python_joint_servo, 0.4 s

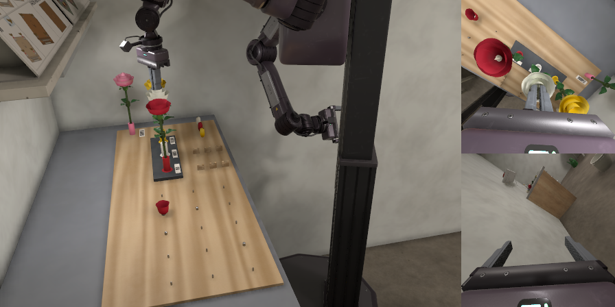R joints 37 14 -141 82 -79 13 -167, -102 -291 884, -82 -55 -18, -21 57 -79, 110. L joints 114 18 -121 92 -66 22 35, 511 80 1137, 0 0 -100, 80 -60 0, 5. Torso joints 901. Base. Camera 13 1258 1552, 20 -86 -46, -98 -21 -4
right.servo_j([0.637, 0.247, -2.459, 1.434, -1.387, 0.228, -2.908])
right.gripper.move(0.110)
left.servo_j([1.997, 0.314, -2.108, 1.598, -1.160, 0.389, 0.612])
left.gripper.move(0.005)
torso.move(0.901)
base.move(0.000, 0.000, 0.000)

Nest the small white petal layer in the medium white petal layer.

left.servo_j([1.998, 0.313, -2.108, 1.597, -1.161, 0.391, 0.611])
left.gripper.move(0.000)
